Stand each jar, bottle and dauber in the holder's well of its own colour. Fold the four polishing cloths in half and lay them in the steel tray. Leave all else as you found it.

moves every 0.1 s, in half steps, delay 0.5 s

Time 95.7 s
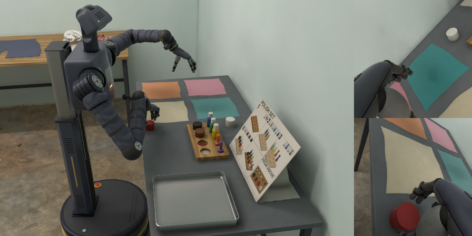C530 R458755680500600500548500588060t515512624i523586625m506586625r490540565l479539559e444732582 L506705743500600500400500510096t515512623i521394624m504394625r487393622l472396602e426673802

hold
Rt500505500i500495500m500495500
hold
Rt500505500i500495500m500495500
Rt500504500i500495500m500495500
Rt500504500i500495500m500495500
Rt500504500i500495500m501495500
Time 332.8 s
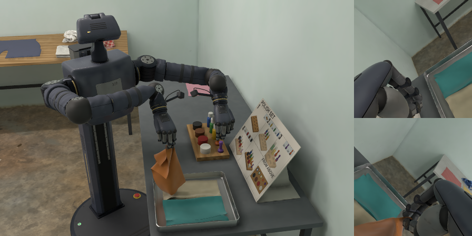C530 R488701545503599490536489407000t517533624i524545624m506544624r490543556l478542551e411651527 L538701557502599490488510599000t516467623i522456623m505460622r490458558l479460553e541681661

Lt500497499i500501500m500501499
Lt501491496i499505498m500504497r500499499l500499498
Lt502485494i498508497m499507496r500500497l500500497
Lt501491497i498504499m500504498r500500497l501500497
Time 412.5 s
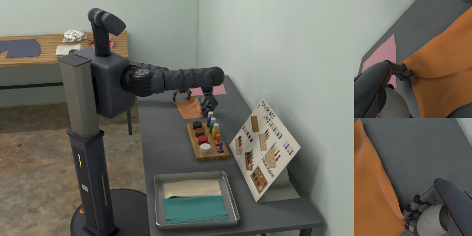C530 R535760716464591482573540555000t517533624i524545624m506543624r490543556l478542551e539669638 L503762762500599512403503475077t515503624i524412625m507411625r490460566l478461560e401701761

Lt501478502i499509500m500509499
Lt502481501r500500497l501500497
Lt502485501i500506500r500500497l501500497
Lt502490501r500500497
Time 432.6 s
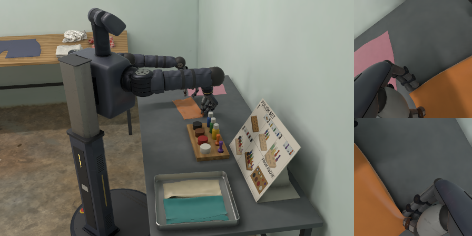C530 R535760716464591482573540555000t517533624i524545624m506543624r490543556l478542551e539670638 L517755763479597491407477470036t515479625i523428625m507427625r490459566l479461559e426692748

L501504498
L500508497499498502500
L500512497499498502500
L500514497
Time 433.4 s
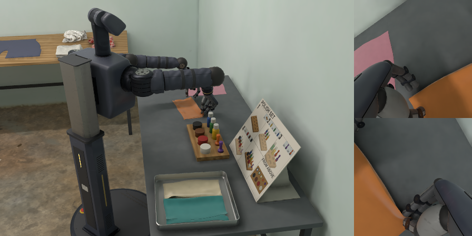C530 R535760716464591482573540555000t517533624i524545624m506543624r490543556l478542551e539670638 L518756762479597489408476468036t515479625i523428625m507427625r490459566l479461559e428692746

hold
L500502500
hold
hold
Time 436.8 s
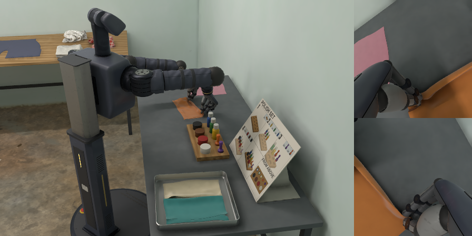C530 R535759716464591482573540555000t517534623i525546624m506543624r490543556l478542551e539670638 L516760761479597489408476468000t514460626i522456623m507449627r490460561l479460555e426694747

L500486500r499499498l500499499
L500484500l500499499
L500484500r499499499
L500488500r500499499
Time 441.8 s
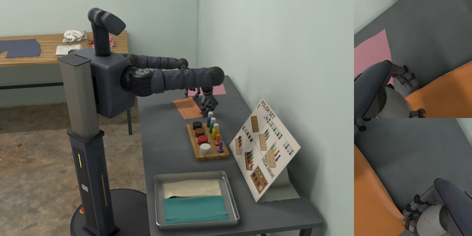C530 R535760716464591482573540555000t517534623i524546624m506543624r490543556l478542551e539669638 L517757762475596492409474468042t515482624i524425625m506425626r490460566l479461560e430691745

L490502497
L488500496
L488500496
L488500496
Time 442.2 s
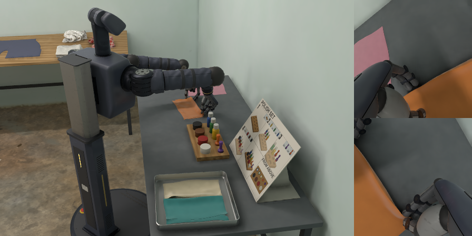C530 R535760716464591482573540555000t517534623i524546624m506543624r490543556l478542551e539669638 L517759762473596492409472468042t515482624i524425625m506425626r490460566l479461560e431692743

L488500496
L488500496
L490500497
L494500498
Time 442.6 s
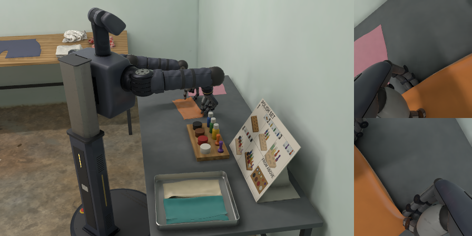C530 R535760716464591482573540555000t517534623i524546624m506543624r490543556l478542551e539669638 L515760761473596492409472468042t515482624i524425625m506425626r490460566l479461560e427693746

L497500498
hold
hold
L500500503500500497500t500497500i500503500m500503500
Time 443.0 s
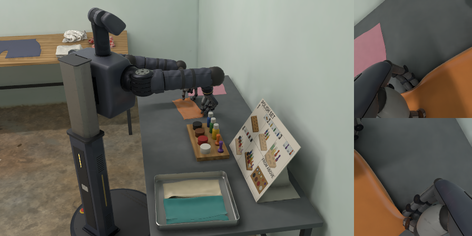C530 R535760716464591482573540555000t517534623i524546624m506543624r490543556l478542551e539669638 L512760760473596492409472468042t515482624i524424625m506425626r490460566l479461560e424693749

L502500504499500494500t500495500i499502500m500503499
L503500502500500493500t501489499i499504500m500505499r500500498l500500498
L504500501502500494500t501487497i499505499m500506498r500500497
L504502501502500494500t500497500i500504500m500504500r500500501l500500501
L504502501t499500501i501503500m500503501r500500502l500500501
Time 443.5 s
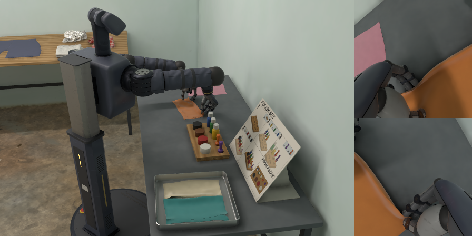C530 R535760716464591482573540555000t517534623i525546624m506543624r490543556l478542551e539669638 L512760760473596492409472468042t515482624i524424625m506425626r490460566l479461560e424694750

L504502501504500495500i501502501m500503501
L506502502504500495500t500499501i500503501m500504501
L504502501502500494500t500497500i500504500m500505500
L503502502502500494500t500496500i500506500m500504500
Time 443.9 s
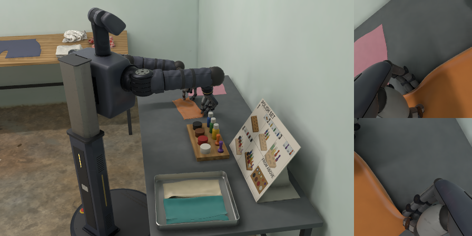C530 R535760716464591482573540555000t517534623i524546624m506543624r490543556l478542551e539669638 L513760760478597493408476468024t516470623i523430625m506431624r490460564l479461558e422695751

L500502503504500491500t500497499i500503499m500502499e485500513
L498502499507500485500t501491498i499505499m500504499r500500498l501500498
L497500498508500483500t500499500i500502500m500501500r499500500l501500500
L494502498507500485500t500494498i499504499m500504499r500500499l500500499
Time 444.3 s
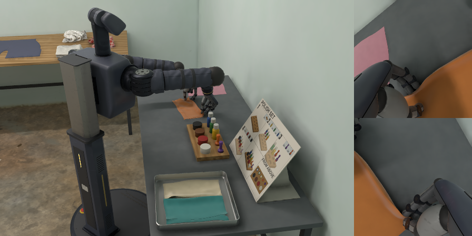C530 R535760716464591482573540555000t517534623i524546624m506543624r490543556l478542551e539669638 L514761761481598495407480468023t515471624i524433626m506435626r490460566l478461559e422695751

L497502498504500491500t499504501i500500501m500499500r500500501l500500501
hold
L500498500501500498500m500498501
hold
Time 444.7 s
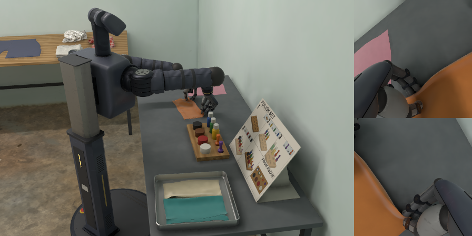C530 R535760716464591482573540555000t517534623i524546624m506543624r490543556l478542551e539670638 L515761761489599499406490467011t516465623i523439625m506439625r490460565l479461558e417696754

L500500500
hold
hold
L502498501496500509500
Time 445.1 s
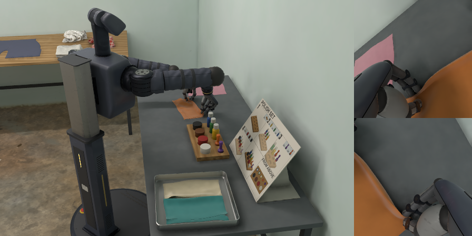C530 R535760716464591482573540555000t517534623i525546624m506543624r490543556l478542551e539669638 L514761761495600501406496467013t515467624i523439626m506439625r490460566l479461559e414697756

L503498502492500517500t500503500i500496499m500497500
L502498501492500514500
L497498498t500504500m500496500
L492498497501500498500t500504500i500497500m500496500
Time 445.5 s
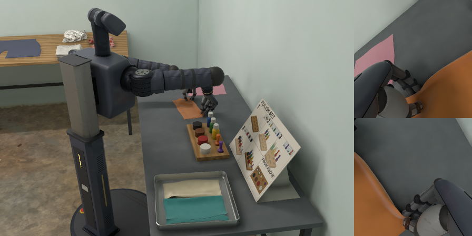C530 R535760716464591482573540555000t517534623i524546624m506543624r490543556l478542551e539670638 L514761761495600502406496467014t515468624i523439626m506439625r490460566l479461559e414697755

L491500498504500491500
L491504498508500483500
L492504497509500482500
L497502498507500485500e477504513
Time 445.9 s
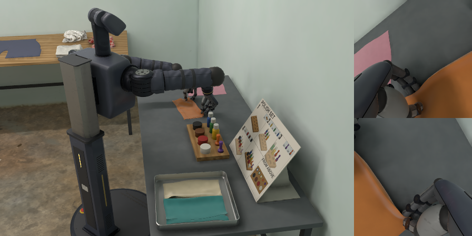C530 R535760716464591482573540555000t517534623i525546624m506543624r490543556l478542551e539670638 L514761761487599497406486467021t515471624i523435625m506436625r490460566l479461559e419696753

L498500499504500491500
hold
hold
hold
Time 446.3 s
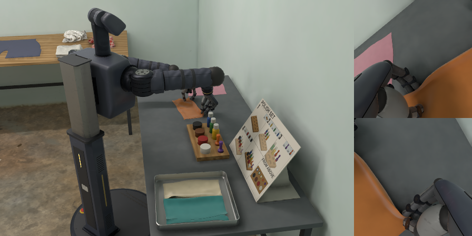C530 R535760716464591482573540555000t517534623i524546624m506543624r490543556l478542551e539670638 L513761760497600502406497467026t514474624i523433625m506433625r490460566l479461559e413698757

L500500500t501500500
L500502500
L500506500
Lt501500501
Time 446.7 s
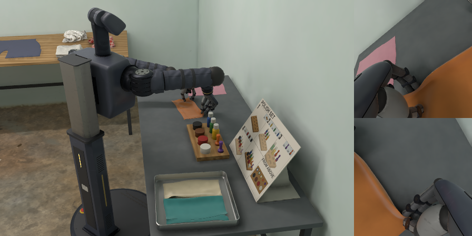C530 R535760716464591482573540555000t517534623i524546624m506543624r490543556l478542551e539669638 L513761760501600504406502467026t515474624i523433625m506432625r490460566l479461559e411698758

hold
L500506500
Lt501498500m500501500
L500508500t501493500i500504500m500505500
L504508501
L508506503t501498499m500505500
L509508504i500504500m500505500
L509506504m500505500
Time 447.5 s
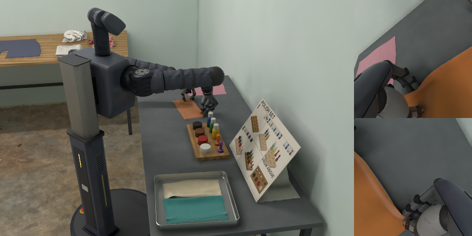C530 R535759716464591482573540555000t517534623i525546624m506543624r490543556l478542551e539669638 L513761760500600504406502467026t514474625i523433625m506433625r490460566l479461559e411698757

L508506503i500504501m500505500
L508506503t501497500i500504500m500505500
L509506502t501498500i500505500m500505500
L510506503i500506500m500506500
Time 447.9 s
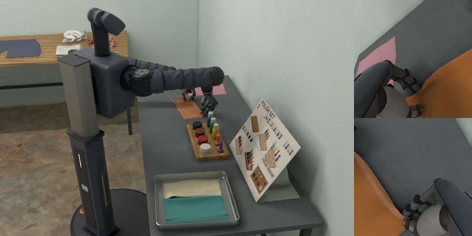C530 R535759716464591482573540555000t517534623i525546624m506543624r490543556l478542551e539669638 L514761761500600504406502467021t514475625i523438625m506439625r490460566l479461559e412698757

L509506504i500505500m500506500
L508506503i500506499m500506499
Li500506499m500505499
L502504501i500505499
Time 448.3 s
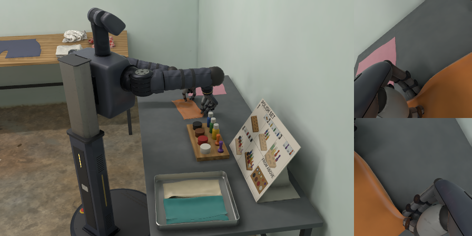C530 R535759716464591482573540555000t517534623i525546624m506543624r490543556l478542551e539669638 L516761761500600504406501467018t514477625i523443626m507445626r490460566l479461559e414697756

Lt501492499i500500499m500501500
Lt502484497i499503499m499504498r500500499l500500499
Lt502478495i498505498m499508496r500500497l500500497
Lt502478493i498508497m498509495l501500497
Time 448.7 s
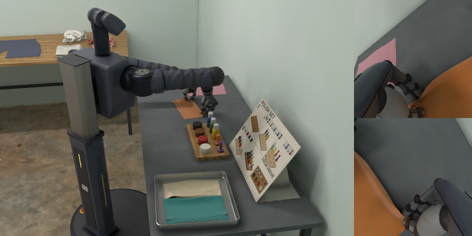C530 R535759716464591482573540555000t517534623i525546624m506543624r490543556l478542551e539669638 L517761761500600504406501467012t514478625i524450625m507452625r490460566l479461559e415697755

Lt502480494i498508497m498509495r500500497
Lr500500497l501499498
L499506502i497508497l500500498
Lt502479493i496509496r500500497l500500498
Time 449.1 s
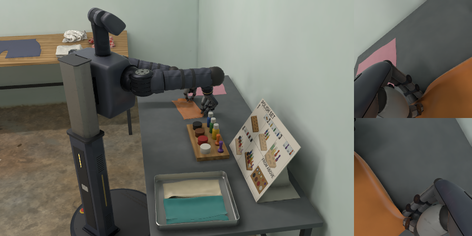C530 R535760716464591482573540555000t517534623i525546624m506543624r490543556l478542551e539669638 L517762761500600504406502467000t515468624i523452625m507454625r490460565l479461558e415697755

Ll500500498
hold
Lt502481494i499507497m501507496
L496506502t502487497i501501499m501500498r500500502l500500502
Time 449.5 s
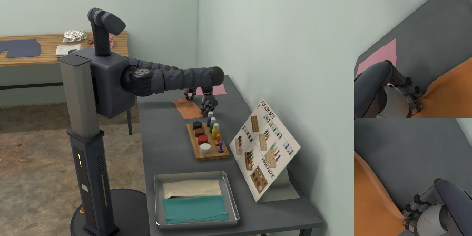C530 R535759716464591482573540555000t517534623i525546624m506543624r490543556l478542551e539669638 L517762761501600504406502467000t515468624i524453625m505454625r490460561l479460555e415697755

L494506501t501499500i502488501m501486500r500500504l500501503
Lt500501500i501487501r500501504
L496506499t500504500i500485500m500486500r500500502l500500502
Lt500505501i500493500m500493501r500500502l500500502
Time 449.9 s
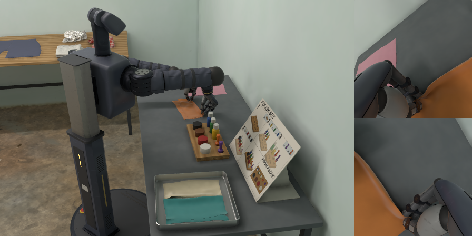C530 R535759716464591482573540555000t517534623i525546624m506543624r490543556l478542551e539669638 L517762761501600504406502467000t514468624i522452625m505454625r490460559l479460553e415698755

L496506499t500511501i500493500m500493500
L494504498t500510501i500498500m500498500r500500502l501500502
Lt500516501i500494500m500494500
L494506498t500511501i500499500m500499500r500499501l500500502
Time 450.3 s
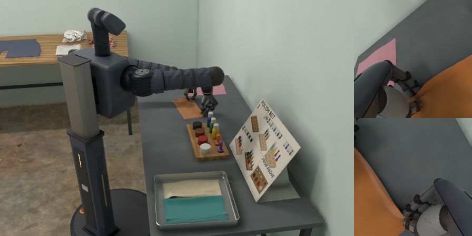C530 R535760716464591482573540555000t517534623i525546624m506543624r490543556l478542551e539669638 L517762761501600504406502467011t515465623i524439626m506440625r490461563l478461556e414698755

Lt500516501i500494500m500494500l500500501
L494506498t500511501i500499500m500499500
L493506500t501516500i500494500m500494500
Lt501513500
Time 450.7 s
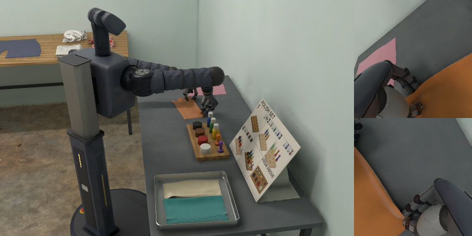C530 R535760716464591482573540555000t517534623i525546624m506543624r490543556l478542551e539669638 L516762761501600504406502467024t515472623i524433625m506433625r490461565l479461559e414698756

L496506499
hold
Lt501505501
Lt501503501
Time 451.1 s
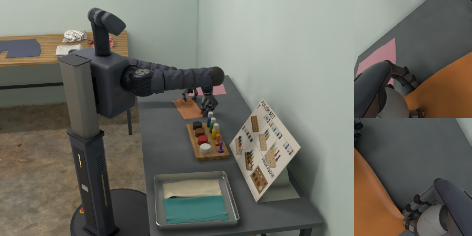C530 R535760716464591482573540555000t517534623i525546624m506543624r490543556l478542551e539669638 L515762761501600504406502467037t515481624i524429625m506429625r490460566l479461560e413698756

Lt501501501
Lt501500501
Lt501499501
Lt501499501
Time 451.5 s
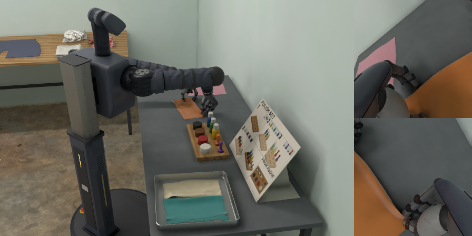C530 R535760716464591482573540555000t517534623i525546624m506543624r490543556l478542551e539669638 L515762761500600504406502467047t515487624i524425625m506425625r490460566l479461560e413698756

L497506500496500505500t502498500
L496504502493498512500t502499500i500501500m500501500
L499502504490498520500t501497499
L503498502489500524500t500492498i499504499m500504499r500500499l500500499
L505500504489500524500t500487498i499507499m500506499r500500497l500500497
L506502505490500520500t500482496i499511498m500508497l501500497
L505502504493500515500t500488498m500506499r500500497l501499497
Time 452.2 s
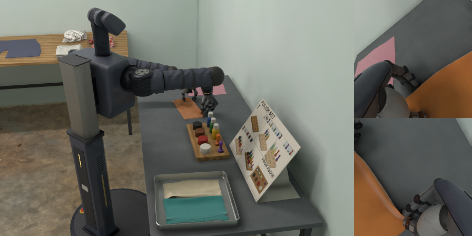C530 R535760716464591482573540555000t517534623i524546624m506543624r490543556l478542551e539669638 L514762761496600502406497466044t516484625i524425625m506425625r490460566l479461560e414697756

L504504501496500509500t501488498i499509499m500507499r500500497l501499498
L504502501499500502500t500495500l500500498
L502502501505500494500t500493498i500506499m500506499r500500497l500500498
L498502499508500486500t500496500i500505500l500500498
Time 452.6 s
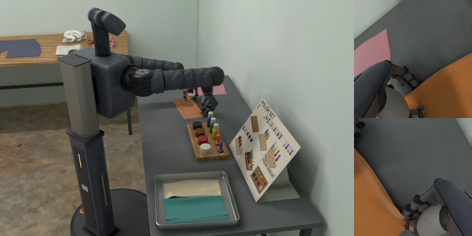C530 R535760716464591482573540555000t517534623i524546624m506543624r490543556l478542551e539669638 L515761761480598493408479467026t516471623i523430624m506432624r490460563l479461557e424694749

L496502499509500482500t500494498i500505499m500505499r499499497l500499498
L494502498510500480500t500494498i499505499m500505499l500499498
L495502496509500482500t500494498i499505499m500505499
L497502498505500486500t500496499m500504500r500499498l500499499
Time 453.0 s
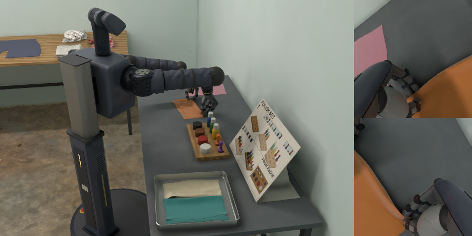C530 R535760716464591482573540555000t517534623i524546624m506543624r490543556l478542551e539669638 L516762762478597493408477467007t516461621i523440623m506439623r491460560l479460554e426694747

L498502499503500492500t500497500i500504500m500502500l500499499
Lt500500501i500502500m500501500r500499499
Lt500501501i501501500m500501500r500498499
Lt500503501i501501500m500500501r500499500
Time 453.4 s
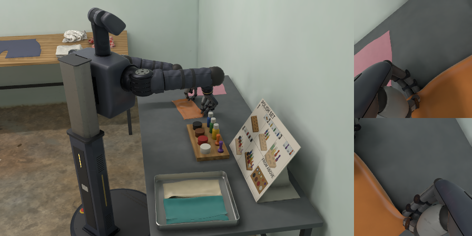C530 R535760716464591482573540555000t517534623i524546624m506543624r490543556l478542551e539669638 L515762761492600500406492466000t516457620i522443623m506444622r490459557l478459552e418696753

Lt500504501i501500500r500500502l501501501
Lt499505502i500499501m500499501r500501503l501501502
Lr500501504l501501503
Li500498501m500499501r500501503l500501503
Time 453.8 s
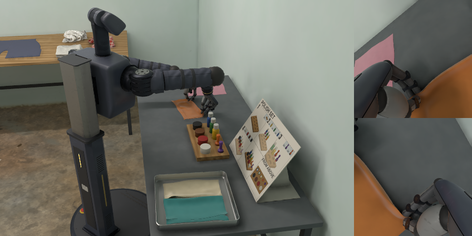C530 R535760716464591482573540555000t517534623i525546624m506543624r490543556l478542551e539669638 L515762761495600502406496466000t516459622i523445624m506444623r490457556l478458551e416697754

Lr500501503l500501503
Lt500503501i501499501r500501503
Ll500500502
Lt500498499i500501500m500503499
L502504501t501490497i499505499m499506498r500499499l501500500
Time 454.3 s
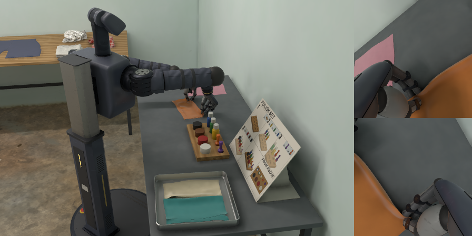C530 R535760716464591482573540555000t517534623i525546624m506543624r490543556l478542551e539669638 L516762761495600502406496466003t515462623i523445624m506443625r490459560l479460554e416697754

Lt502484494i498508497m499509496r500500497l501499498
L502504501r500500497
L502504501t502485494i499507497m500507497r500500497l500500498
Lr500500497l500500498
Ll500500498
